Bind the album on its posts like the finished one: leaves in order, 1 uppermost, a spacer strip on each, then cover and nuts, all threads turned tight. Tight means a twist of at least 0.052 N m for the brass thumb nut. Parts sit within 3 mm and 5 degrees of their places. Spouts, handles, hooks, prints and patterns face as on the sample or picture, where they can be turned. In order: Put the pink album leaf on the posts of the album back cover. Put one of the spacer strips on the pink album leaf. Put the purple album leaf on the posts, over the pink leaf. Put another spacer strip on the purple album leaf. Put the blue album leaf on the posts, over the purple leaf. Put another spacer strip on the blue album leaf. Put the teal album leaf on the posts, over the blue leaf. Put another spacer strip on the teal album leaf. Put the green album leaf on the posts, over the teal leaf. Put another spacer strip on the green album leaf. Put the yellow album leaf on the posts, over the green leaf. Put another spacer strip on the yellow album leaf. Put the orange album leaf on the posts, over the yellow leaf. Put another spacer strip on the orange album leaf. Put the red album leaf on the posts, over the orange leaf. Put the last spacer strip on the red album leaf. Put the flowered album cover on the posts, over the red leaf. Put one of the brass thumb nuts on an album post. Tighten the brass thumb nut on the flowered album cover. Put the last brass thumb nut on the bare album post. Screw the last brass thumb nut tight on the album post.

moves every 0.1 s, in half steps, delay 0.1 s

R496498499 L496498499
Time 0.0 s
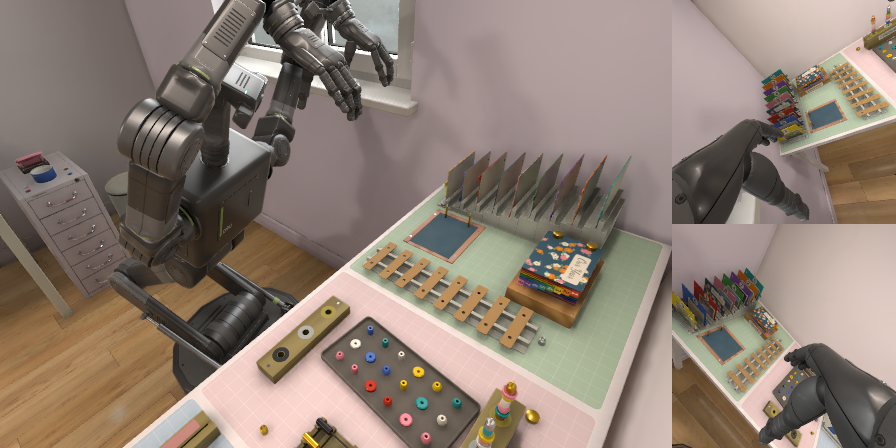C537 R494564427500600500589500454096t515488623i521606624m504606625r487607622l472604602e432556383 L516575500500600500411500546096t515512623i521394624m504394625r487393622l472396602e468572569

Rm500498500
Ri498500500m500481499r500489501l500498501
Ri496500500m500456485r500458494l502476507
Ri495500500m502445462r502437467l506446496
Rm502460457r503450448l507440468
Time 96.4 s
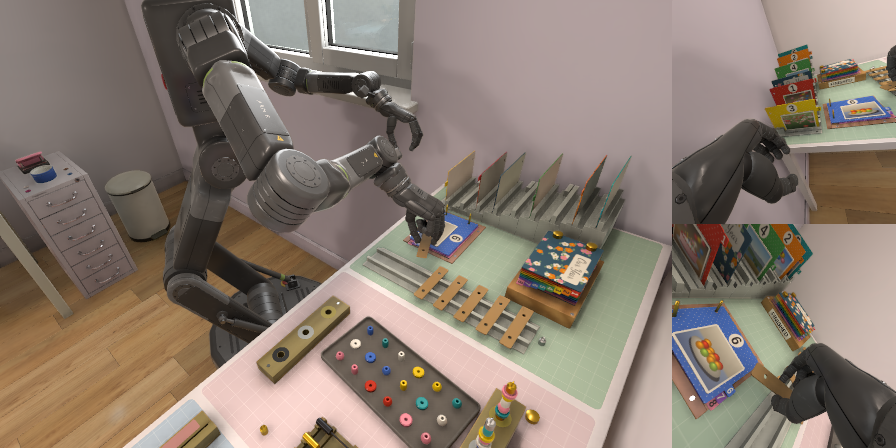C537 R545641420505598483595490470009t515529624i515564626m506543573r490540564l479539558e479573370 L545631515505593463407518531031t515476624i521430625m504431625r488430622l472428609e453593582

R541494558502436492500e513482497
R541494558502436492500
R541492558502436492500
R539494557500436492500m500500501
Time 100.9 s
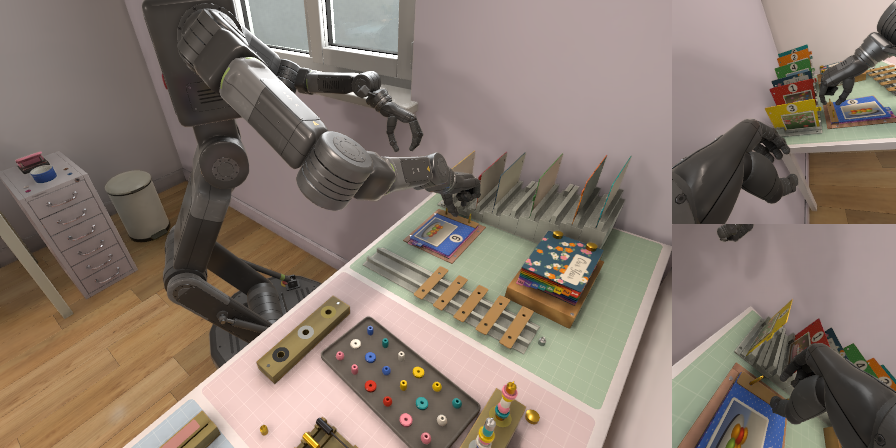C537 R573645454528596506568476570013t515526625i515566625m506543573r490540565l479539559e495573382 L545631515505593463407518531031t515476624i521430625m504431625r488430622l472428609e453593582

R514442462532528506500m500501500r500500499l500500499
R516434454537534507500i499500500m500501500r499500500l500500501
R517428451544538507500t500502500i500499500m500500499r500500499l500500499
R520428445546540507500i500499500m500500501r500500501l500500501
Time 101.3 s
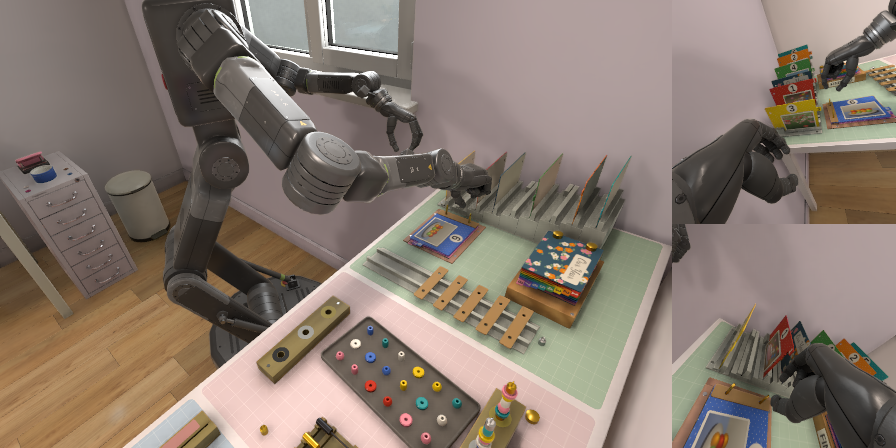C537 R576634447526594521580467550011t516528625i515566625m506544573r490540565l479539559e490570375 L545631515505593463407518531031t515476624i521430625m504431625r488430622l472428609e453593582

R526432445546542507500t499502500m500499500r500500499l500501500e469490476
R539440446546542507500t499500500m500500501r500500501l500500501e481498487
R551452447546540507500e488512499
R565466446546540507500
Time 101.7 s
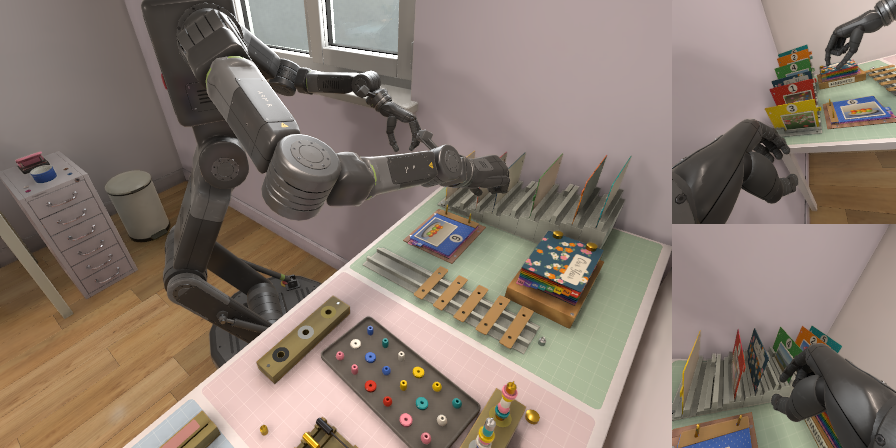C537 R582621437530586542591462513009t515530625i515565625m506543574r490540566l479539559e484568370 L545631515505593463407518531031t515476624i521430625m504431625r488430622l472428609e453593582

R575474447546540507500
R581482448543542509500
R583482449543542509500
R583482451544542507500
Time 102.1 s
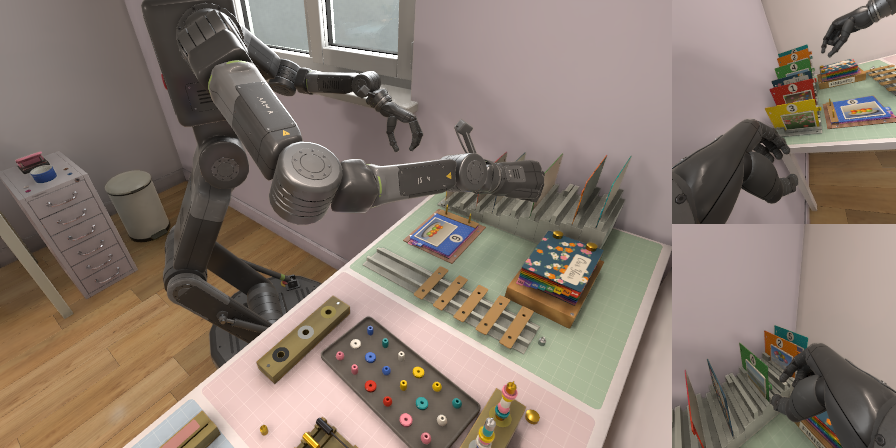C537 R597615426539572557592470475009t515529625i515565625m506544574r490540566l478539560e486573374 L545631515505593463407518531031t515476624i521430625m504431625r488430622l472428609e453593582

R583480449546542506500
R578484452542540506500
R573484455538536505500
R563486462533532506500
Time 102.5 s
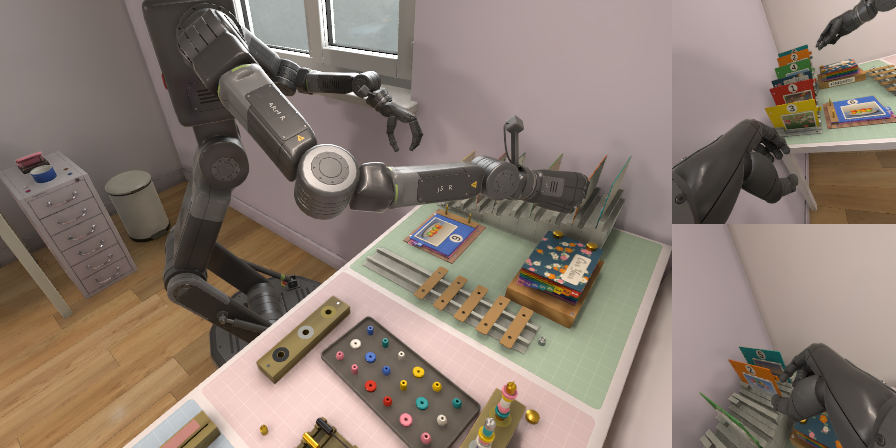C537 R615611416553555565582488444009t515529625i515565625m506544574r490540566l478539560e493579384 L545631515505593463407518531031t515476624i521430625m504431625r488430622l472428609e453593582

R551488470528526505500
R538488479520520503500
R526490486514514502500
R512494493508508502500
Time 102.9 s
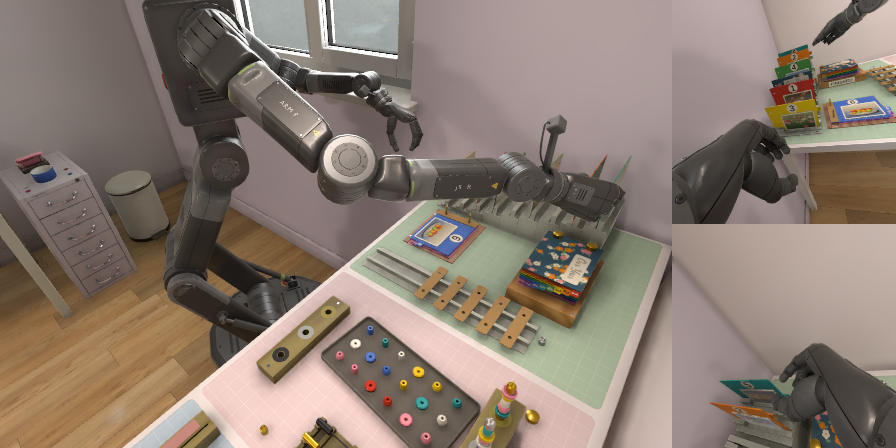C537 R627609410563544564570504429009t515529625i515565625m506544574r490540566l478539560e501579393 L545631515505593463407518531031t515476624i521430625m504431625r488430622l472428609e453593582

R502496499
hold
hold
hold
hold
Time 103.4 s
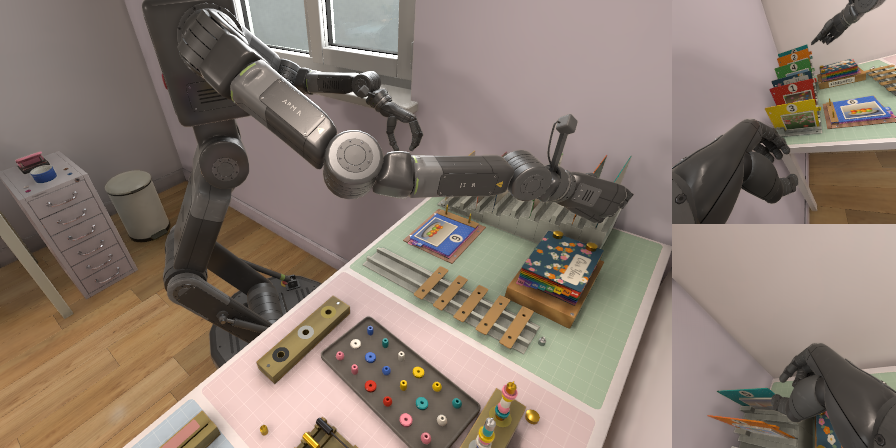C537 R629609409565543563567507427009t515529625i515565625m506544574r490540566l478539560e503578395 L545631515505593463407518531031t515476624i521430625m504431625r488430622l472428609e453593582

R497494503
hold
hold
R496496501
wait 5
R506502510
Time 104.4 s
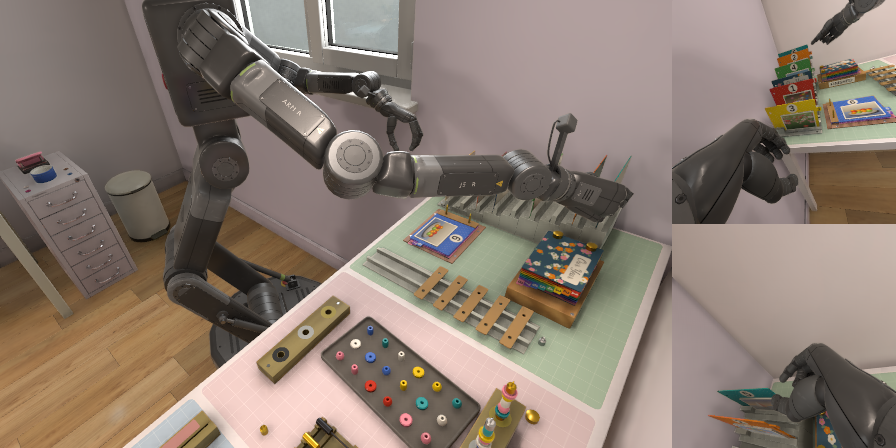C537 R629608409565543563567507427009t515529625i515565625m506544574r490540566l478539560e503578395 L545631515505593463407518531031t515476624i521430625m504431625r488430622l472428609e453593582

R515508520
R522514528
R524514529
R523512524500502500500
